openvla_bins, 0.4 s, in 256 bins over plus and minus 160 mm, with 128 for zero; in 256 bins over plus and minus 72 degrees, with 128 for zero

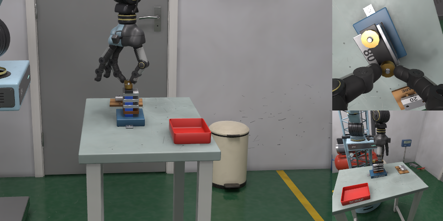R -126 -112 1823, 0 96 27, -92 -11 38, 17, tips 0 -21 175, 30 95 176, 0 19 178, -30 95 176. Camera 533, 1 -96 -27

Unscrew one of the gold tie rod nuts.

127 128 129 128 135 130 30 128 118 132 128 128 128 128 146 135 128 128 128
